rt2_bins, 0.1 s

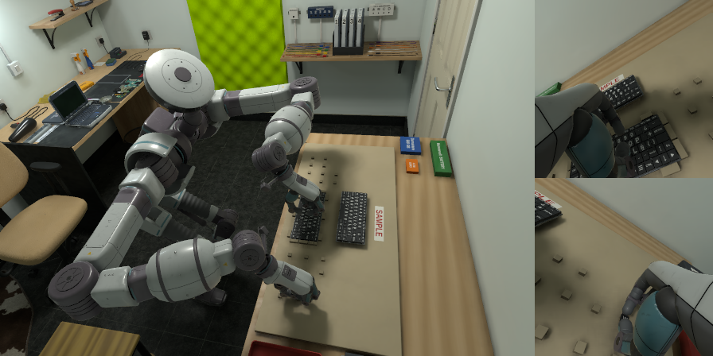R 646 -522 21, 0 0 -100, 99 -13 0, 1, tips 24 43 133, 27 72 135, 8 55 78. L 628 -232 73, -6 -1 -100, -100 -6 6, 5, tips 24 -40 133, 26 -77 136, 9 -54 93. Camera 780 -1047 964, -24 72 -65, 97 21 -11

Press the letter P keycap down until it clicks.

0 128 129 131 128 128 128 255 128 128 128 128 128 128 128 128 128 128 134 137 128 128 128 244 128 128 128 128 128 128 128 128 128
